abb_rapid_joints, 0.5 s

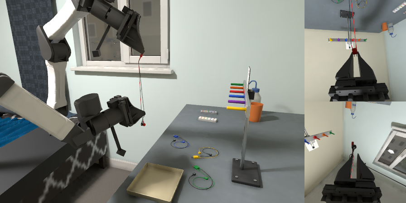R joints 52 50 88 -59 87 -3, 477 235 195, 57 80 19, -81 59 -6, 12. L joints 16 11 50 64 112 15, 484 232 419, 83 15 -54, -18 98 -1, 13. Camera 670 -456 446, -21 94 -28, 98 21 -2
T_ROB_R: MoveAbsJ [51.5,49.6,88.1,-59.0,86.9,-2.7], vmax, fine, tool0;
T_ROB_R: g_MoveTo 12.0;
T_ROB_L: MoveAbsJ [16.2,11.4,49.6,64.3,111.8,15.3], vmax, fine, tool0;
T_ROB_L: g_MoveTo 13.2;

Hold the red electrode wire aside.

T_ROB_L: g_MoveTo 10.6;
